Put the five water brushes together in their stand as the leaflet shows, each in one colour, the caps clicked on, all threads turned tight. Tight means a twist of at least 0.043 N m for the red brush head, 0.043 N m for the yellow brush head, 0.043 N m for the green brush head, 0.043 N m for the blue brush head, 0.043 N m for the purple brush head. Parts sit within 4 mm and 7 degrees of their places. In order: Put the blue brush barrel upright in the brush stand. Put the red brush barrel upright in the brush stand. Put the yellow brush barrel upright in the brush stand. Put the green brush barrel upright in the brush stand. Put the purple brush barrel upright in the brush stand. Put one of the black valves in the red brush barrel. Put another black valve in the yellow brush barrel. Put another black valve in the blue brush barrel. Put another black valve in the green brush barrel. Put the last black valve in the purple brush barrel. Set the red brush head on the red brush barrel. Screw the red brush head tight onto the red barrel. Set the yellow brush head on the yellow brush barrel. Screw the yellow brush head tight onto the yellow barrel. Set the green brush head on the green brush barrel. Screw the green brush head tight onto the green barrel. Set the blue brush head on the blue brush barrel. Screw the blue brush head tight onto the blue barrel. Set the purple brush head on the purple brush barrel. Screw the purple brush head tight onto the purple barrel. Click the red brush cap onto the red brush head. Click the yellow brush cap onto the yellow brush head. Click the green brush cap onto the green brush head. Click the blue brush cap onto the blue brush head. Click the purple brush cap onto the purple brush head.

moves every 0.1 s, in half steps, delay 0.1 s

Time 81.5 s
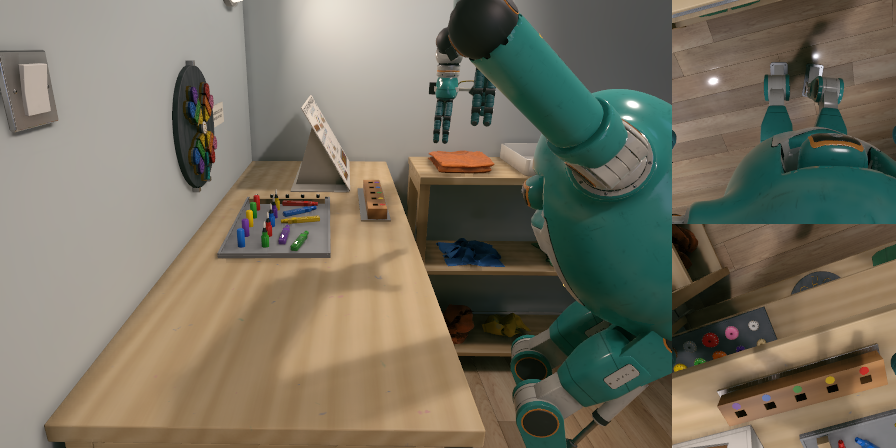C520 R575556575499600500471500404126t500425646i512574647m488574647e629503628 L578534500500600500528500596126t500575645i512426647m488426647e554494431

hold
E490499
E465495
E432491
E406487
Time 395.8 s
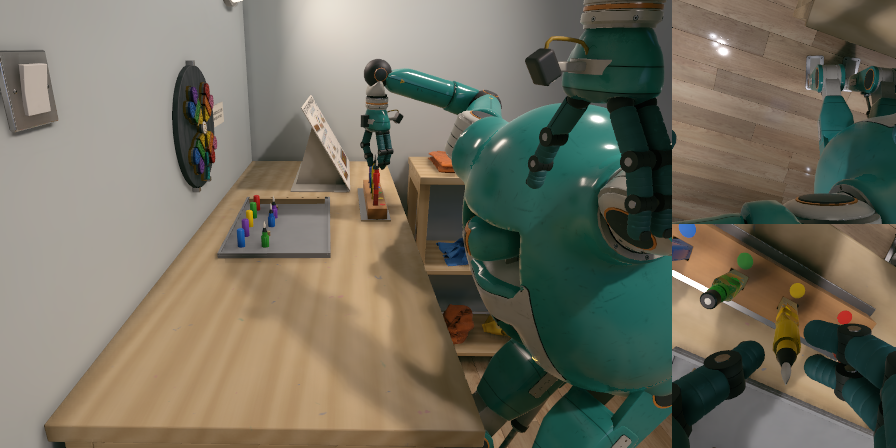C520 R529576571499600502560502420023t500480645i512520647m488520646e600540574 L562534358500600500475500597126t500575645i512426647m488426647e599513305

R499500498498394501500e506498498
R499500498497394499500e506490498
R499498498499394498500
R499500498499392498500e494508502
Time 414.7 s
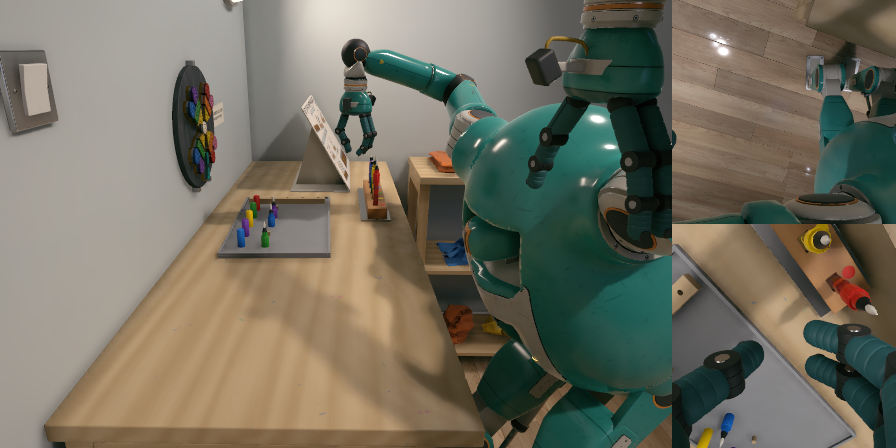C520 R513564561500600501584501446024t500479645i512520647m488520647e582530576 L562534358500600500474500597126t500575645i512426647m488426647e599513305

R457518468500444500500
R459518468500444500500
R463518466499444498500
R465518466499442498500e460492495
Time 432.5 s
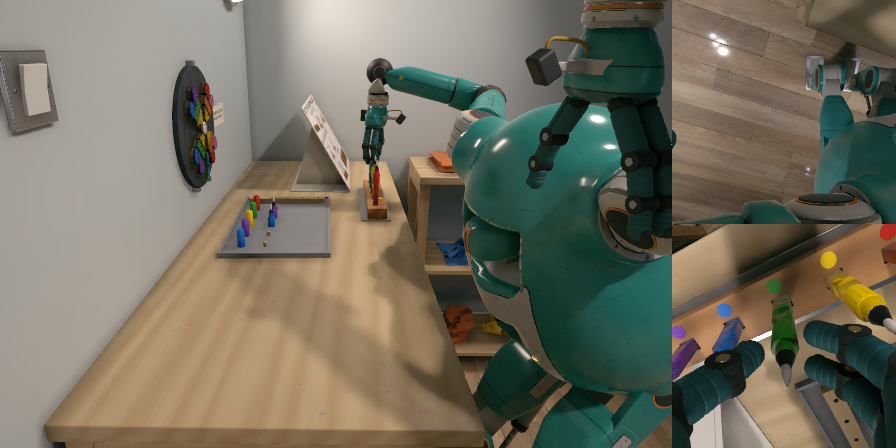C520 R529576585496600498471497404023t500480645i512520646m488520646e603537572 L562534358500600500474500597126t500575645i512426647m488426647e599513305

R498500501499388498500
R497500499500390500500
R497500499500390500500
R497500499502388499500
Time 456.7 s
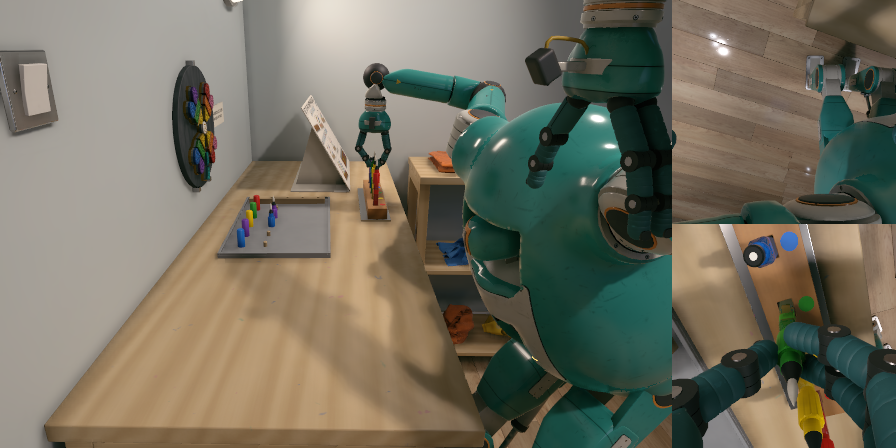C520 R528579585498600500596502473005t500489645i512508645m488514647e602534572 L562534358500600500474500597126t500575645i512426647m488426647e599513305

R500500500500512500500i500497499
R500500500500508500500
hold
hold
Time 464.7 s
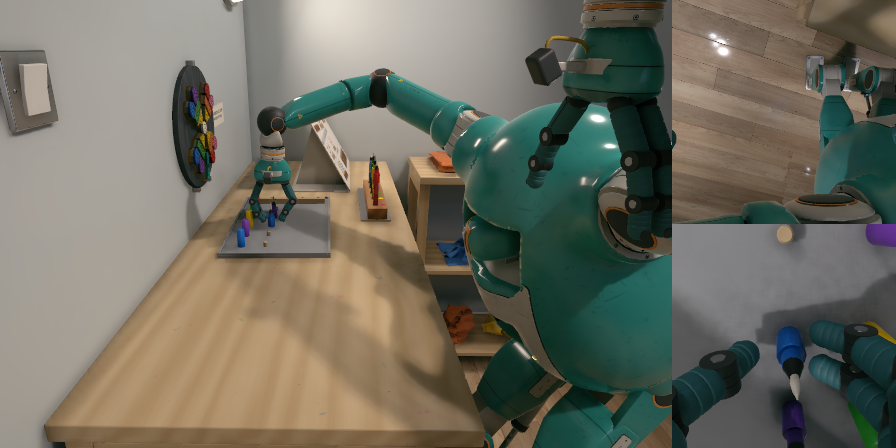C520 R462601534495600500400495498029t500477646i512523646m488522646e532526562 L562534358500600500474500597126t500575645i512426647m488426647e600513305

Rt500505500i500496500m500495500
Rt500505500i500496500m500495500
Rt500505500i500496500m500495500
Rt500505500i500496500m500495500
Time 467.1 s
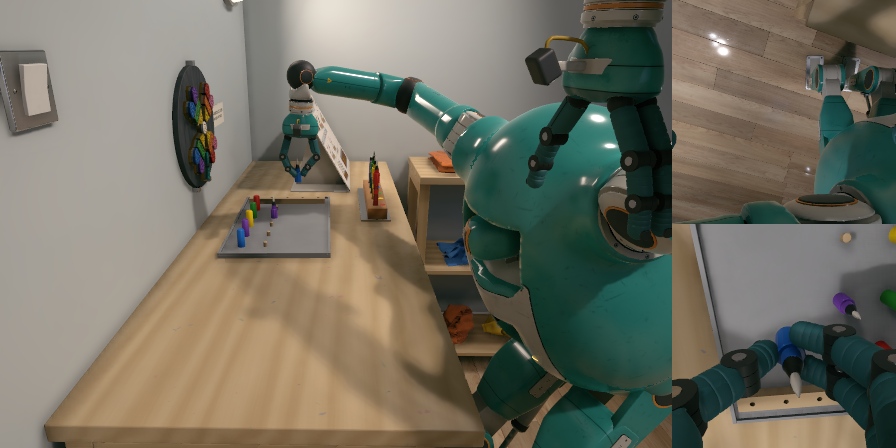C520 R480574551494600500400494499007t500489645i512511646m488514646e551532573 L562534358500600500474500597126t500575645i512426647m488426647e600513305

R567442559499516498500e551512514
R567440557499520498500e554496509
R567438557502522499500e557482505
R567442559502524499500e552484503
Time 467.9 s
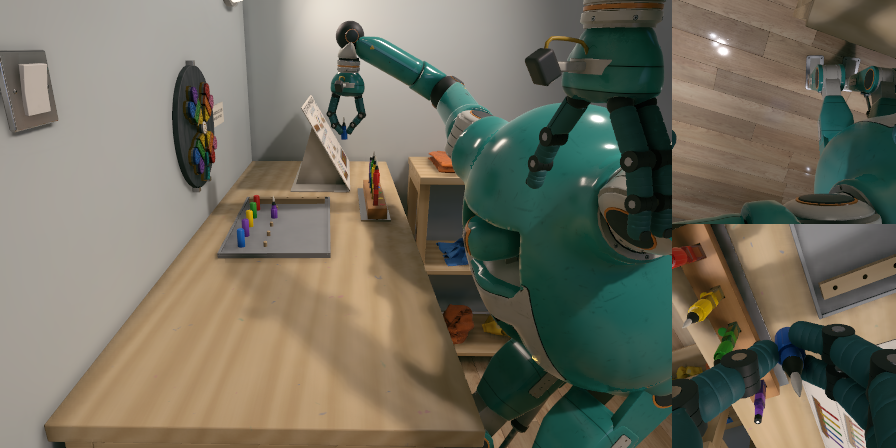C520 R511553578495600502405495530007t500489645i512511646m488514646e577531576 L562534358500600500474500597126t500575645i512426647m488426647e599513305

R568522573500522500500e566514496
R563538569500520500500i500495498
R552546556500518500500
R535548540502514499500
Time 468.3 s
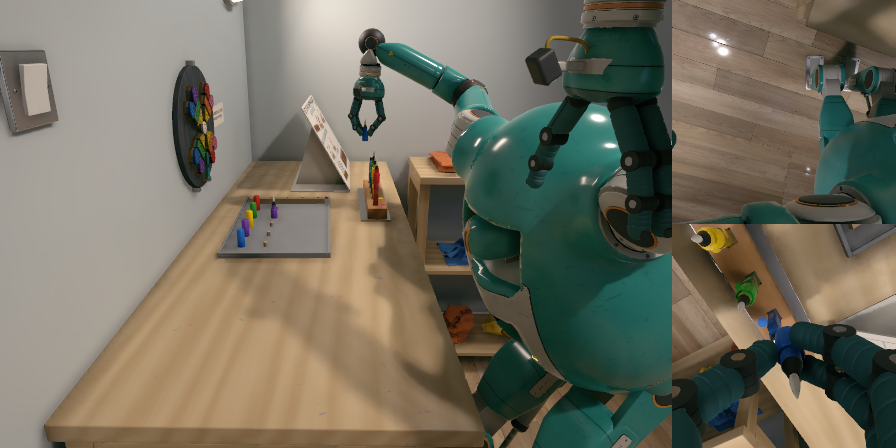C520 R525559593495600502411495545007t500488645i512511646m488514646e591533575 L562534358500600500475500597126t500575645i512426647m488426647e600513305

R522544526502508499500
R511536513500504500500
R504524505500504500500
hold
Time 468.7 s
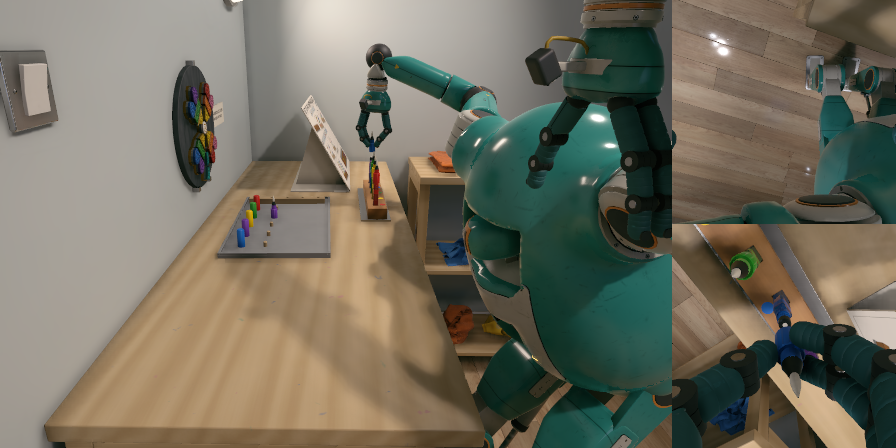C520 R529567598495600503414495550007t500488645i512511646m488514646e597538574 L562534358500600500474500597126t500575645i512426647m488426647e600513305

R500502500
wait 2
R500502500
R503506501497500499500
R503508503495500498500
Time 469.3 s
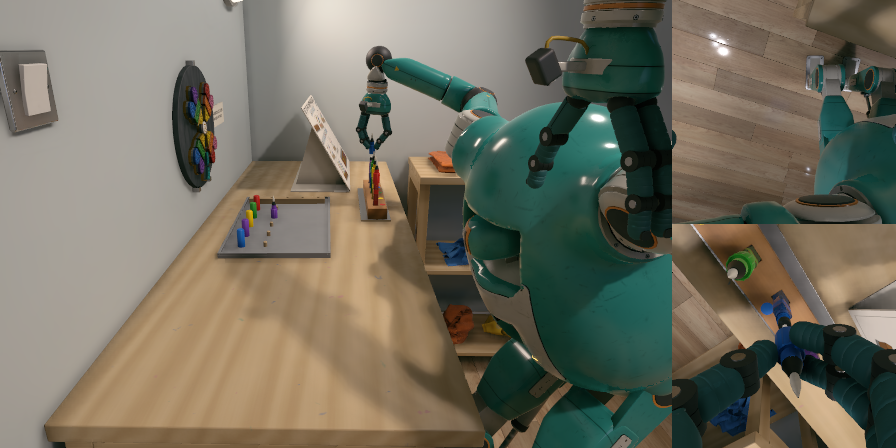C520 R529568598496600503414495551007t500488645i512511646m488514646e597538574 L562534358500600500474500597126t500575645i512426647m488426647e600513305

R501510502497500499500
R500512500
R500512500
R500512500
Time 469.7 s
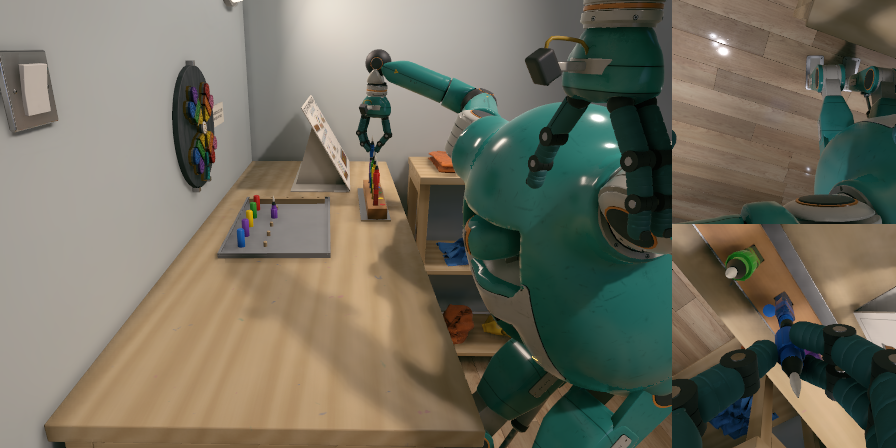C520 R530571598496600501414496551007t500488645i512511646m488514646e597539574 L562534358500600500475500597126t500575645i512426647m488426647e600513305

R500512500
R500510500
R500510500
R500512500
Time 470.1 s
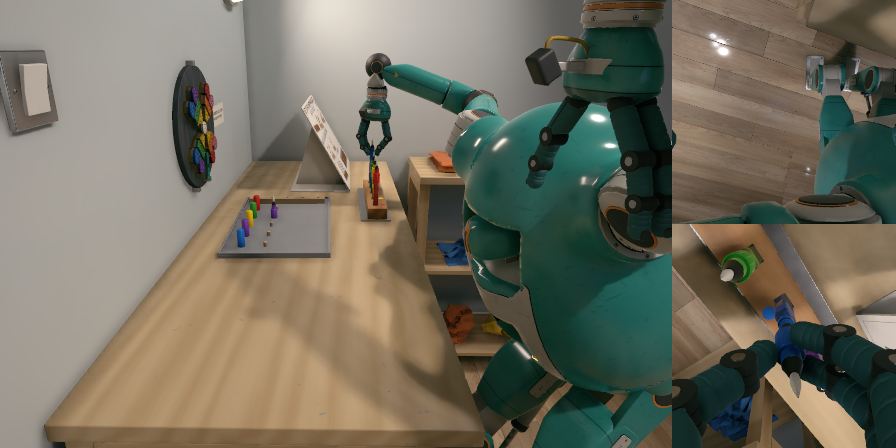C520 R530573598496600501414496551007t500488645i512511646m488514646e598540574 L562534358500600500474500597126t500575645i512426647m488426647e600513305

R500512500
R500512500
R500512500
R500510500
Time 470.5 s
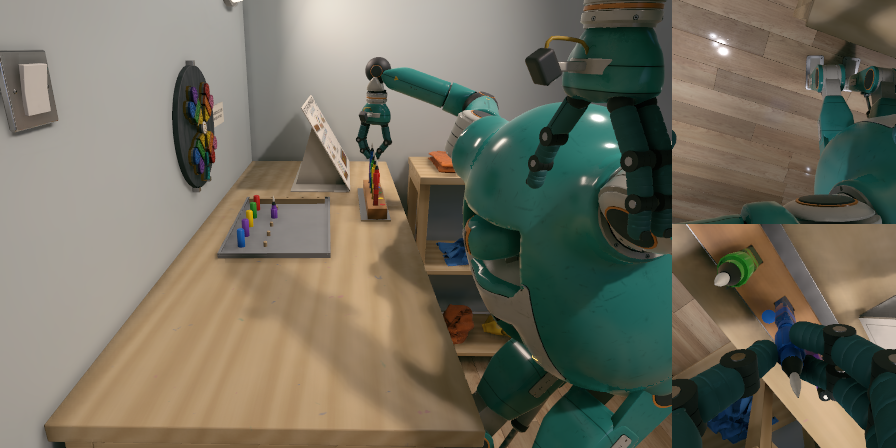C520 R530576598496600501414496551007t500488645i512511646m488514646e598541574 L562534358500600500474500597126t500575645i512426647m488426647e600513305

R500510500
R500512500
R500510500
R500500500i500494498
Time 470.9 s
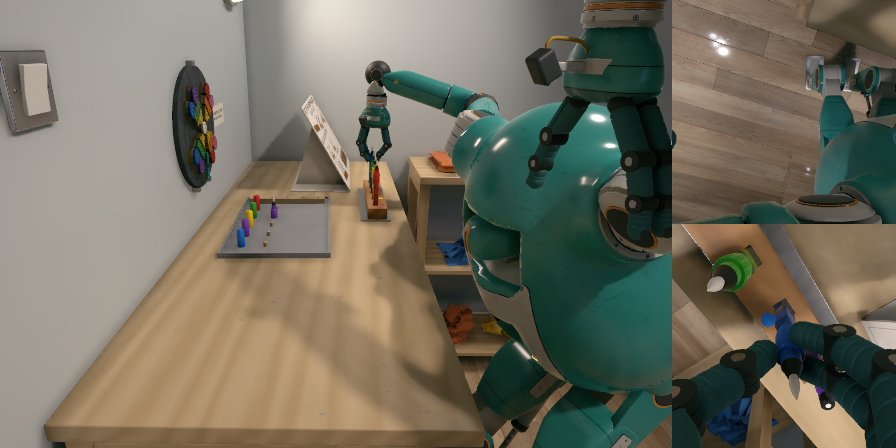C520 R529578598496600501414496551007t500488645i512511646m488514646e599542574 L562534358500600500474500597126t500575645i512426647m488426647e600513305

Rt500508497m500491497
hold
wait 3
Rt500507497i500495498m500492497
R500500500500516500500
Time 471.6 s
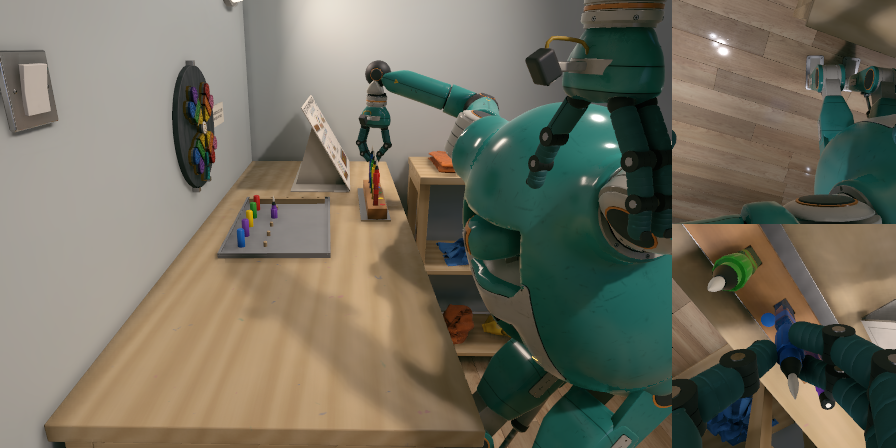C520 R529577598496600501414496551007t500488645i512511646m488513646e599542574 L562534358500600500474500597126t500575645i512426647m488426647e600513305

R500502500500536500500
R500502500500560500500
R497502499500578500500
R497502499502586499500
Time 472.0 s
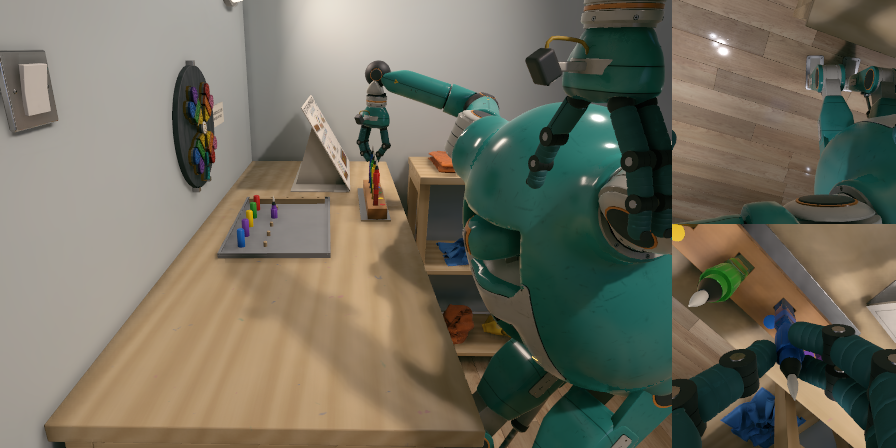C520 R530578598497600502430496571007t500488645i512511646m488513646e599541574 L562534358500600500474500597126t500575645i512426647m488426647e600513305

R497502499502588499500t500509497i500495498
R497502499501588502500t500510496i500494498m500490496
R498502501501590502500t500511496i500493498m500489496
R498502501502590499500i500493497
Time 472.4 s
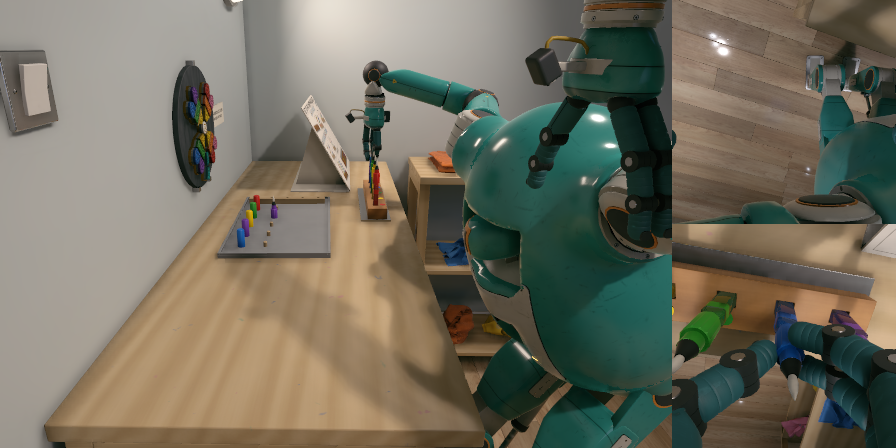C520 R529578598498600504487496599007t500488645i512511645m488513646e598539574 L562534358500600500474500597126t500575645i512426647m488426647e600513305

R496502501502588499500
R496502501500588500500t500511495
R499502503500590500500
R499502503502590499500
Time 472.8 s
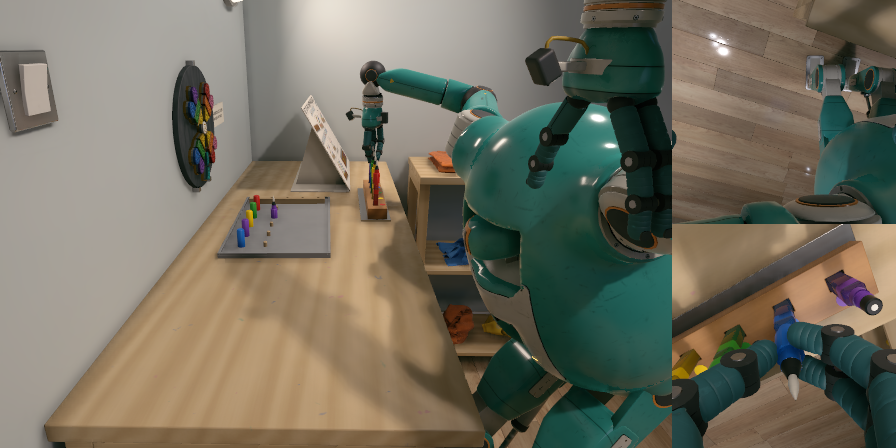C520 R528578598501600504550496586006t500488645i512510645m488513646e597537574 L562534358500600500474500597126t500575645i512426647m488426647e600513305

R498502501502588499500
R499500503501588502500
R499502503501590502500
R499502503502590499500
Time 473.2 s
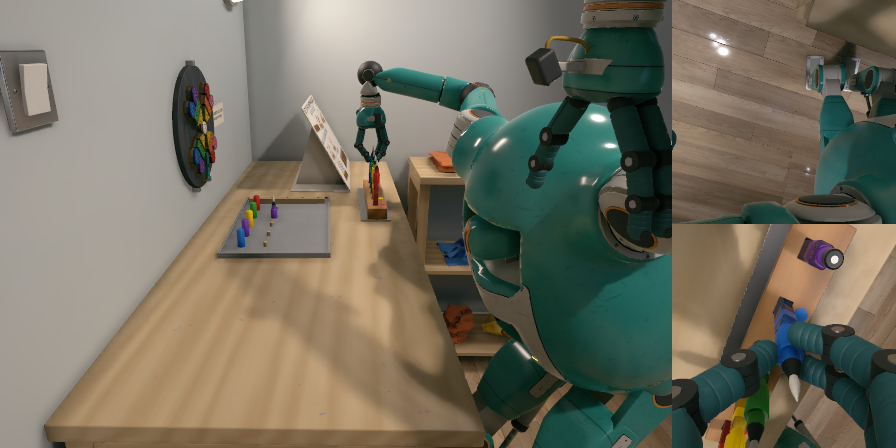C520 R528578598503600502593496537006t500489645i512510645m488513646e596535574 L562534358500600500474500597126t500575645i512426647m488426647e600513305

R501502502502590499500
R501502504500588500500
R501500504500588500500
R501502502502590499500
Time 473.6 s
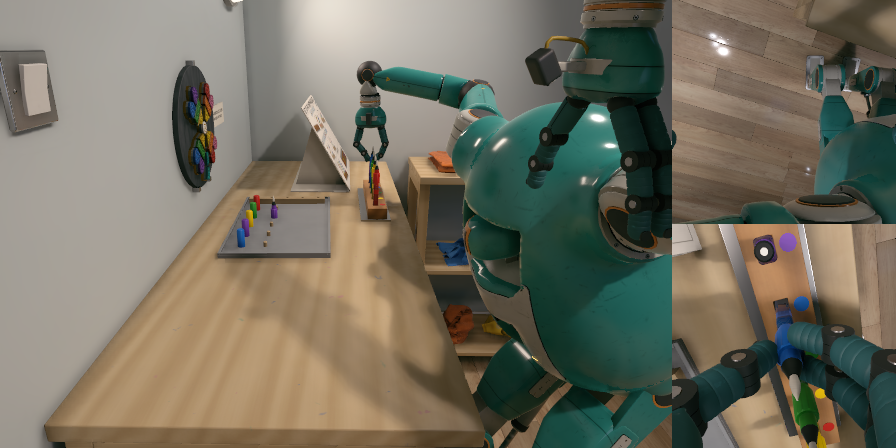C520 R528578599504600500596496472006t500489645i512510645m488513646e595533574 L562534358500600500474500597126t500575645i512426647m488426647e600513305

R501502502502588499500
R503502501502588499500
R503502501501590502500
R503502501501590502500
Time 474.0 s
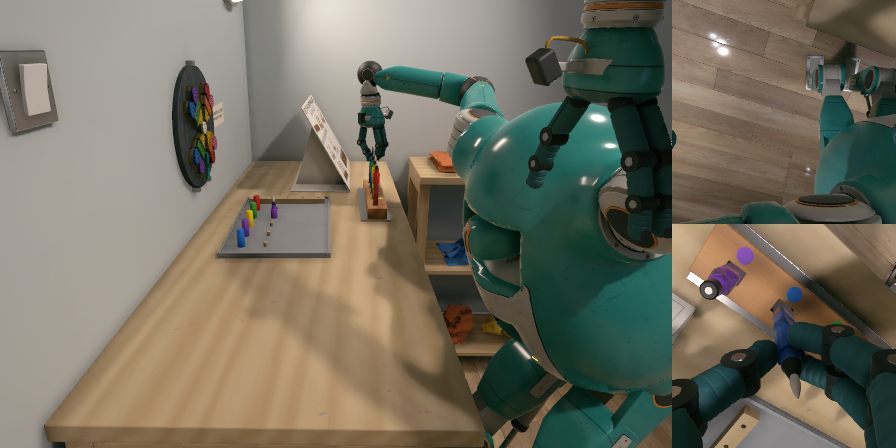C520 R529578599504600498559496419006t500489645i512510645m488513646e595531574 L562534358500600500474500597126t500575645i512426647m488426647e600513305

R503500501500590500500
R503502501502588499500
R503502501502588499500
R504502499500590500500t500509496i500495498
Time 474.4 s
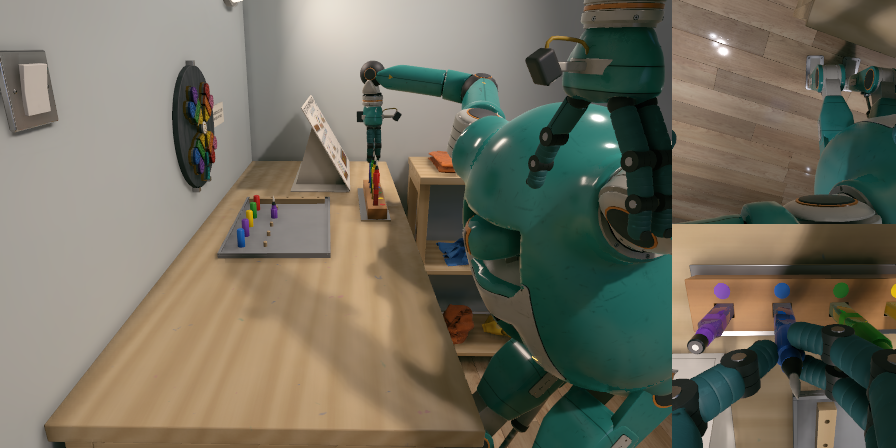C520 R529578599501600496497496400006t500489645i512510645m488513646e597529573 L562534358500600500474500597126t500575645i512426647m488426647e600513305

R504502499500590500500t500510496i500494498m500488495
R502502499500588500500
R502502499502588499500
R501502497502588499500
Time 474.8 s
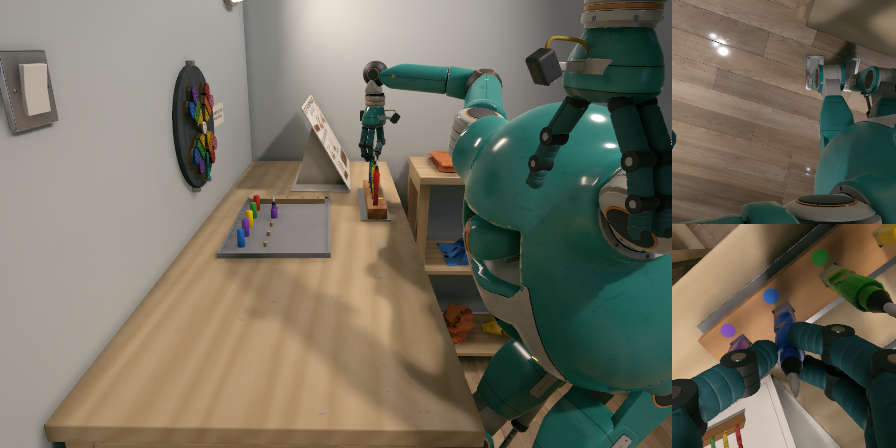C520 R530578599499600496436496423006t500488645i512510645m488513646e599526572 L562534358500600500474500597126t500575645i512426647m488426647e600513305

R501502497500588500500
R501502497501580502500
R499502498502560499500
R500502500500536500500
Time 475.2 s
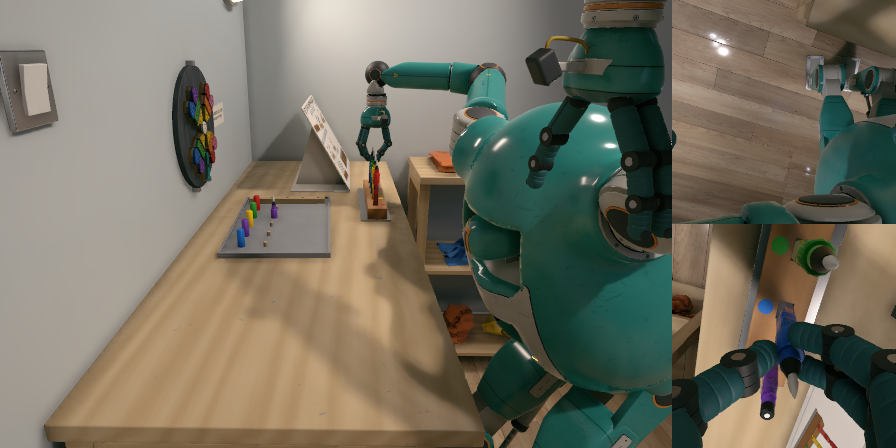C520 R530578598496600498403496476006t500488645i512510645m488513646e600523570 L562534358500600500474500597126t500575645i512426647m488426647e600513305

R500502500500516500500
hold
hold
Rt500509496i500495498m500491496
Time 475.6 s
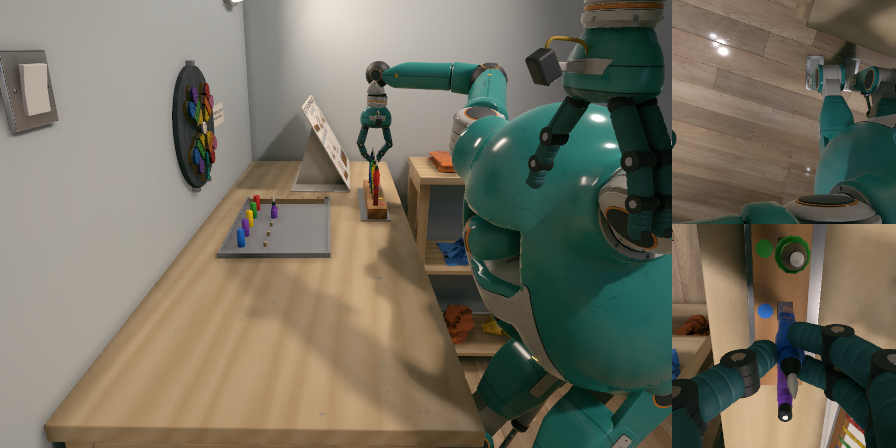C520 R530578598496600499400496494007t500488645i512510646m488513646e601523570 L562534358500600500474500597126t500575645i512426647m488426647e600513305

Rt500504499i500498500m500496499
Rt500499500i500501500m500501500
Rt500498500i500502500m500502500
Rt500497500i500503500m500503500
Rt500496500i500504500m500503500
Rt500494500i500507500m500506500
Ri500506501m500504501
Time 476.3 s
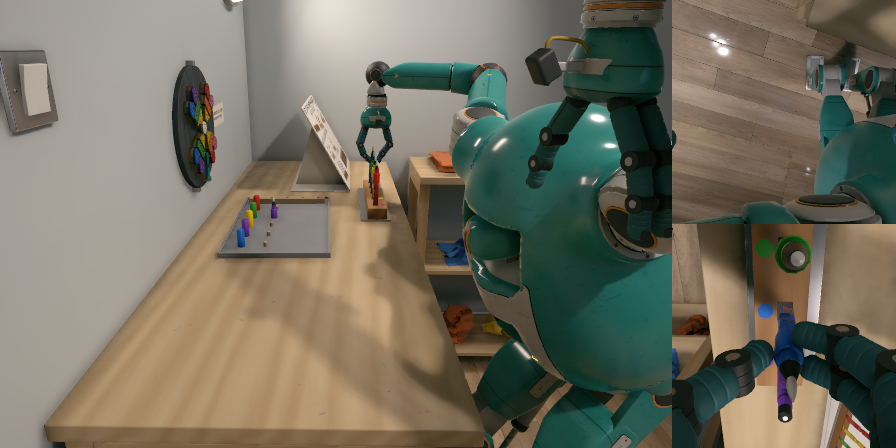C520 R530578598496600499400496493014t500484646i512513646m488517646e601523570 L562534358500600500474500597126t500575645i512426647m488426647e600513305

Rm500501501
hold
R498498501500498500500m500499500
R498496501500484500500e498524507
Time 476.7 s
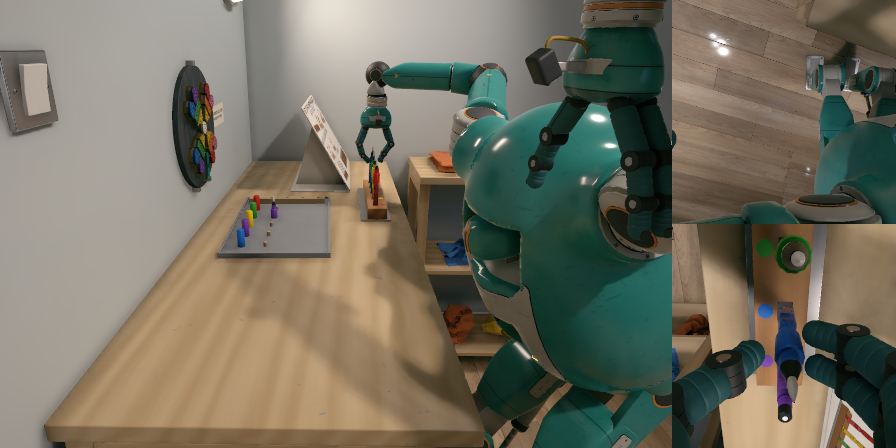C520 R530578598496600499400496493023t500480646i512519646m488520647e601523570 L562534358500600500474500597126t500575645i512426647m488426647e600513305

R501494502500464500500e496552514
R499492503500434500500e491556516
R499490503499406498500e485534512
R496492501499392498500e484516508
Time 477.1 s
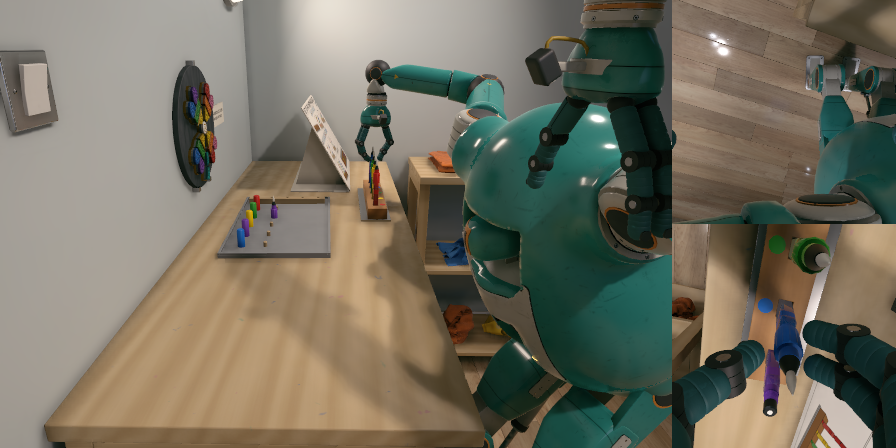C520 R530577599497600498406496466023t500480646i512519647m488519647e600531573 L562534358500600500474500597126t500575645i512426647m488426647e600513305

R496496501499388498500e486514507
R496498501499388498500
R496500501502388499500
R496502501500388500500
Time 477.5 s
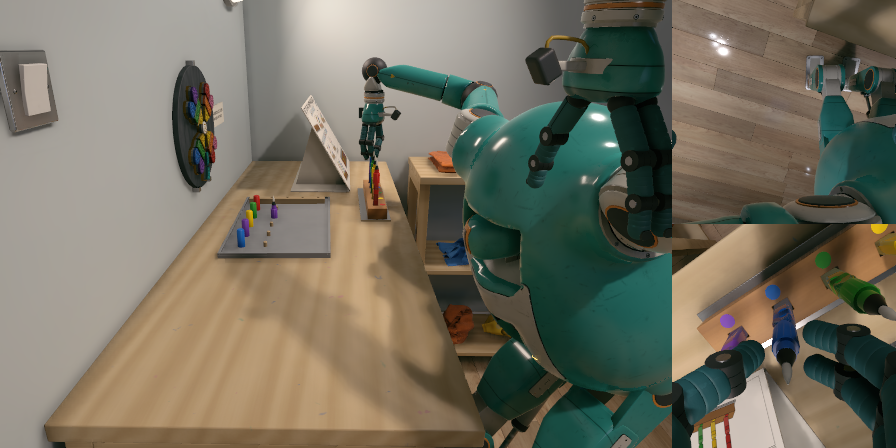C520 R529576599500600497460497408023t500480646i512519647m488519647e597534574 L562534358500600500475500597126t500575645i512426647m488426647e600513305

R497500499500388500500
R497500499500390500500e497496499
R497500499500388500500
R497500499500388500500
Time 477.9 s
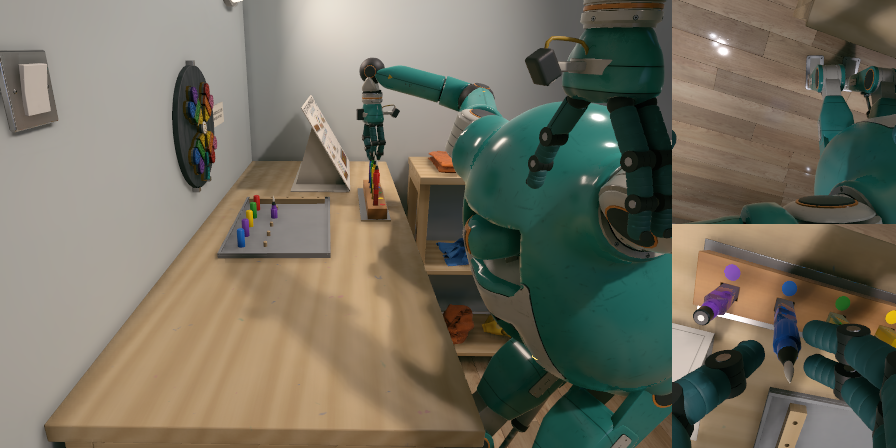C520 R529576599502600499540498409023t500480646i512519647m488519647e595535575 L562534358500600500474500597126t500575645i512426647m488426647e600513305

R497500499498388501500
R499500498498390501500
R501500496499390503500
R501500496499388503500
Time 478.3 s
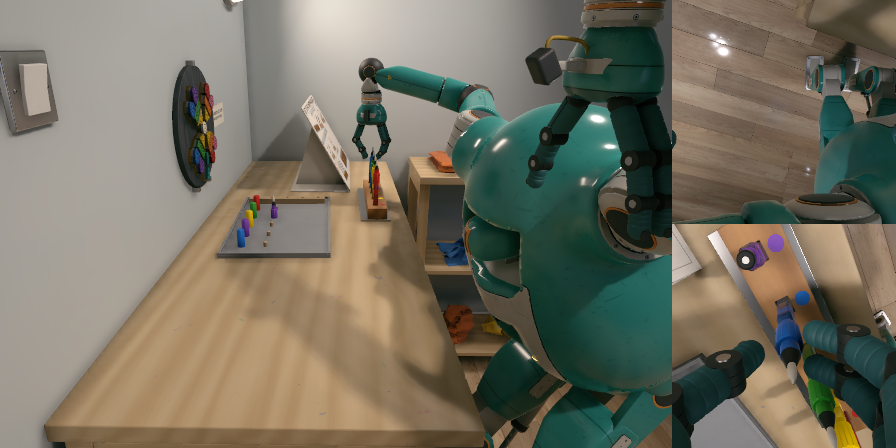C520 R528576599502600500595499468023t500480646i512519647m488519647e595537575 L562534358500600500474500597126t500575645i512426647m488426647e599513305

R501500497498388501500
R501500497498388501500
R501500497498388501500
R502500499498388501500
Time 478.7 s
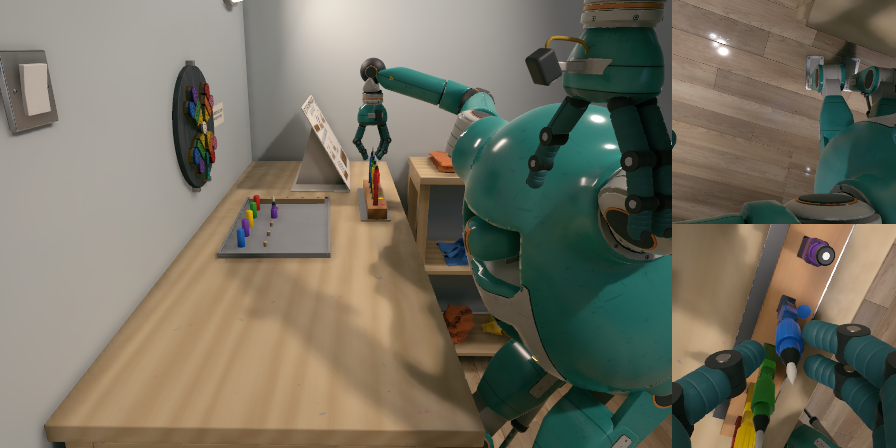C520 R528576598500600500588500548023t500480646i512519647m488519647e596539575 L562534358500600500474500597126t500575645i512426647m488426647e599513305

R502500499497390499500
R502500499497390499500e500498500
R502500499496388499500e504486499
R503500501496388499500
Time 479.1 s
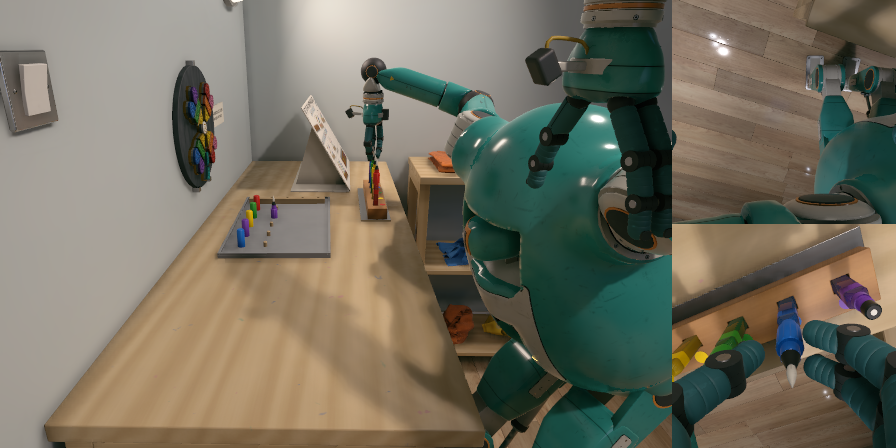C520 R529576598500600500524500597023t500480646i512519647m488519647e596540575 L562534358500600500474500597126t500575645i512426647m488426647e599513305

R503502501497390499500
R503506501497390499500
R501510502497390499500
R501512502498414501500
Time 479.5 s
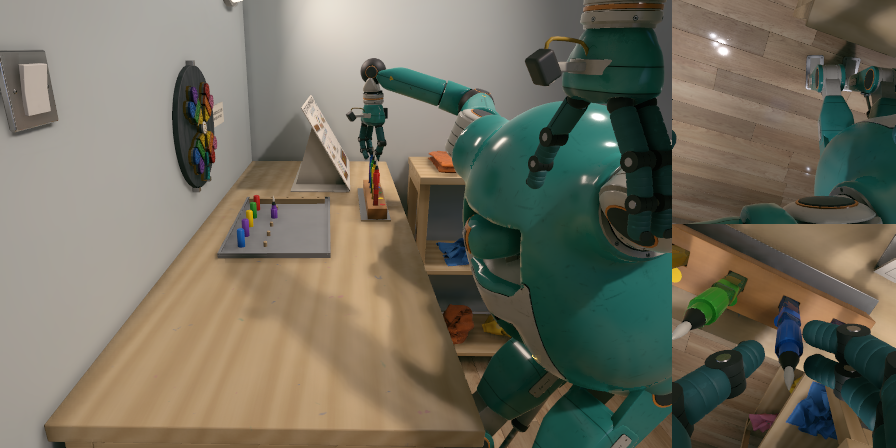C520 R529576598502600498445502584023t500480646i512519647m488519647e596539575 L562534358500600500474500597126t500575645i512426647m488426647e600513305

R500508500500446500500
R502504499500474500500
hold
hold
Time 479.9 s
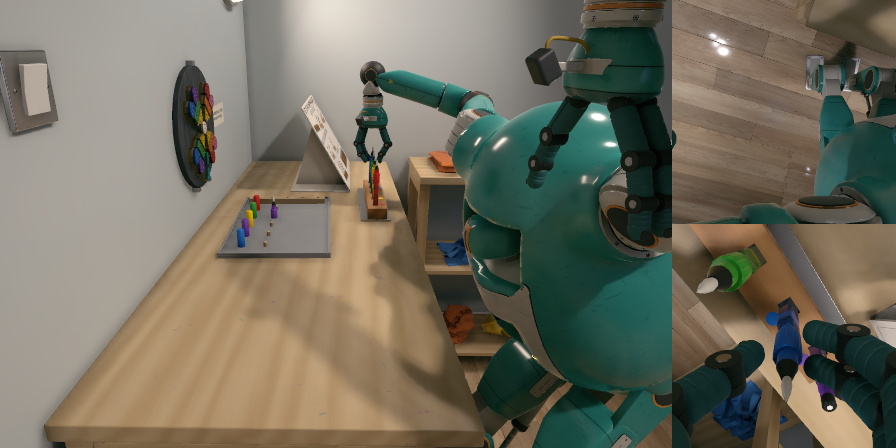C520 R529578598502600499414502551023t500480646i512519647m488519647e596541575 L562534358500600500474500597126t500575645i512426647m488426647e600513305

hold
Rt500505500i500495500m500494500
hold
Rt500505500i500495500m500494500
Rt500505500i500495500m500494500
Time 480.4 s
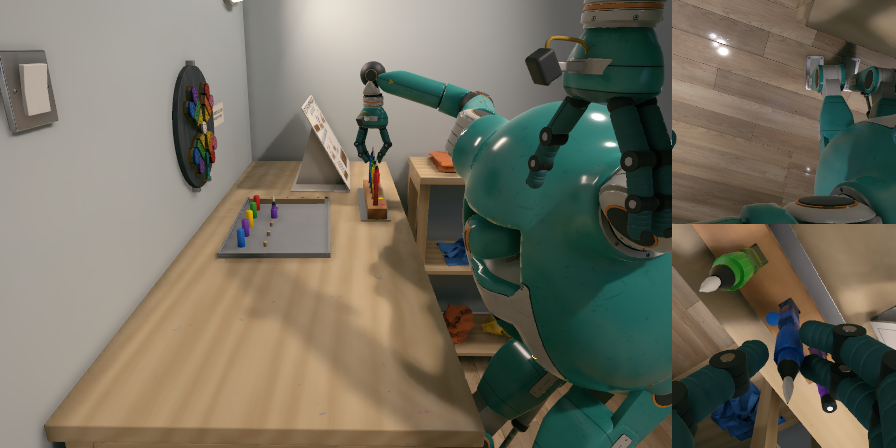C520 R529578598502600499414502551016t500483646i512516647m488516647e596541575 L562534358500600500474500597126t500575645i512426647m488426647e600513305

Rt500505500i500495500m500494500
Rt500501500i500495500m500499500
Rt500503498i500498499m500496498
Rt500510495i500494497m500492496
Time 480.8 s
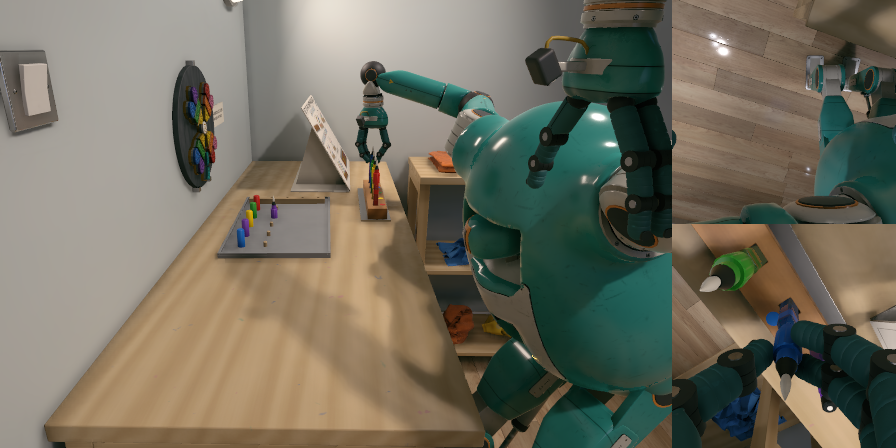C520 R529578598502600499414502551009t500486646i512512647m488512648e596541575 L562534358500600500475500597126t500575645i512426647m488426647e600513305

Rt500516493i500491496m500488495
Ri500491496
R500500500500506500500i500491496m500488495
R500500500500524500500i500490496
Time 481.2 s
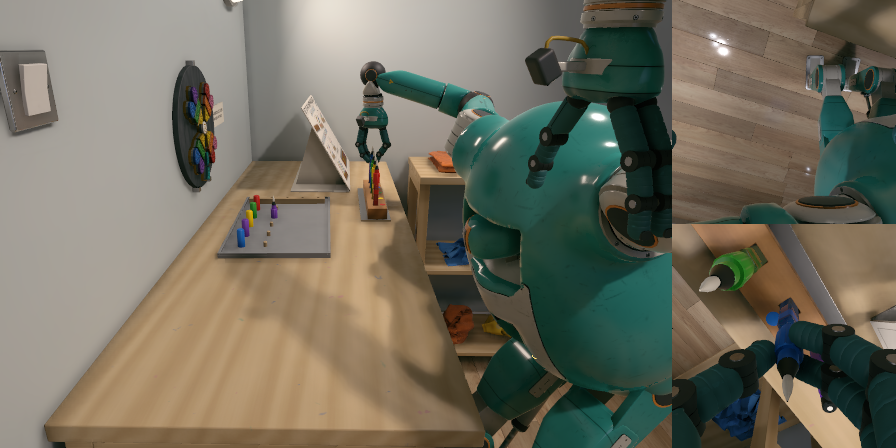C520 R529578598502600499414502551006t500488645i512511646m488511647e596541575 L562534358500600500474500597126t500575645i512426647m488426647e600513305

R498500501500552500500
R497500499502582499500
R499500498502602499500t500514494m500487495
R499500498503608501500t500515493i500489495
